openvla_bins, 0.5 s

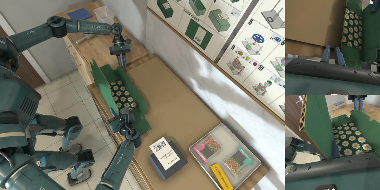R -141 72 817, -51 -48 72, 85 -39 34, 3. L -116 -170 1004, 15 96 25, -82 26 -51, 16. Base. Camera 815, 2 -53 -85

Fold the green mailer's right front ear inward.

129 129 129 128 128 128 0 115 136 127 128 128 127 85 128 128 128
